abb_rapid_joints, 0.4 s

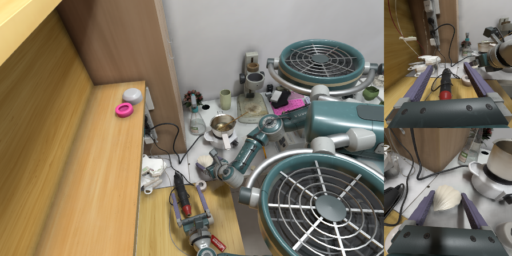R joints 74 -9 -107 56 31 -95 -62, 484 -84 25, 63 -57 -53, -67 -74 0, 67. L joints 26 15 5 68 98 -66 97, 492 119 101, 56 -83 0, -83 -56 0, 80. Torso joints 428. Camera 250 494 852, 30 -64 -70, -94 -31 -12
T_ROB_R: MoveAbsJ [73.7,-9.3,-106.6,55.5,31.1,-95.4,-61.9], vmax, fine, tool0;
T_ROB_R: g_MoveTo 66.8;
T_ROB_L: MoveAbsJ [26.3,15.1,5.0,68.2,98.5,-65.9,96.7], vmax, fine, tool0;
T_ROB_L: g_MoveTo 80.0;
Set_torso [428.1];

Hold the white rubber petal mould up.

T_ROB_R: MoveAbsJ [75.9,-9.8,-106.6,60.4,30.5,-97.9,-62.5], vmax, fine, tool0;
T_ROB_R: g_MoveTo 65.1;
